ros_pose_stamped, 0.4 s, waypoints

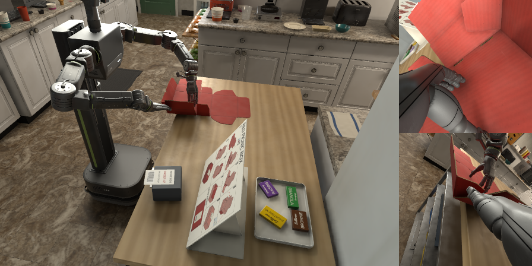R 441 -266 943, 4 8 -100, 42 90 9, 24, tips 47 87 62, 23 121 81, 3 127 87, -15 122 82, -34 103 71. L 559 1 893, 1 -2 -100, -28 96 -2, 81, tips 13 7 103, 18 -89 104, 2 -90 105, -11 -90 102, -24 -88 86. Base. Camera 847 -1320 1757, -13 76 -63, 98 19 3
right_pose: {position: {x: 0.4409, y: -0.2657, z: 0.9430}, orientation: {x: 0.217, y: 0.975, z: 0.043, w: 0.009}}
right_gripper: {position: 0.0244}
right_thumb: {thumb_x: 0.0470, thumb_y: 0.0870, thumb_z: 0.0622}
right_index: {index_x: 0.0227, index_y: 0.1208, index_z: 0.0815}
right_middle: {middle_x: 0.0032, middle_y: 0.1271, middle_z: 0.0873}
right_ring: {ring_x: -0.0153, ring_y: 0.1218, ring_z: 0.0816}
right_little: {little_x: -0.0336, little_y: 0.1032, little_z: 0.0713}
left_pose: {position: {x: 0.5593, y: 0.0009, z: 0.8934}, orientation: {x: -0.141, y: 0.990, z: -0.012, w: 0.005}}
left_gripper: {position: 0.0806}
left_thumb: {thumb_x: 0.0131, thumb_y: 0.0069, thumb_z: 0.1028}
left_index: {index_x: 0.0177, index_y: -0.0888, index_z: 0.1044}
left_middle: {middle_x: 0.0022, middle_y: -0.0900, middle_z: 0.1054}
left_ring: {ring_x: -0.0106, ring_y: -0.0901, ring_z: 0.1021}
left_little: {little_x: -0.0236, little_y: -0.0879, little_z: 0.0857}
base: {forward: 0.0000, left: 0.0000, turn_left: 0.000}

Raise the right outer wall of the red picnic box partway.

right_pose: {position: {x: 0.4585, y: -0.2037, z: 0.9808}, orientation: {x: 0.173, y: 0.984, z: -0.030, w: -0.004}}
right_thumb: {thumb_x: 0.0478, thumb_y: 0.0876, thumb_z: 0.0626}
right_index: {index_x: 0.0229, index_y: 0.1191, index_z: 0.0831}
right_middle: {middle_x: 0.0036, middle_y: 0.1300, middle_z: 0.0846}
right_ring: {ring_x: -0.0155, ring_y: 0.1221, ring_z: 0.0809}
right_little: {little_x: -0.0342, little_y: 0.1036, little_z: 0.0707}
left_pose: {position: {x: 0.5591, y: 0.0018, z: 0.8848}, orientation: {x: -0.141, y: 0.990, z: 0.002, w: 0.001}}
left_gripper: {position: 0.0802}
left_thumb: {thumb_x: 0.0134, thumb_y: 0.0064, thumb_z: 0.1029}
left_index: {index_x: 0.0177, index_y: -0.0890, index_z: 0.1043}
left_middle: {middle_x: 0.0029, middle_y: -0.0892, middle_z: 0.1063}
base: {forward: -0.0001, left: 0.0000, turn_left: 0.000}
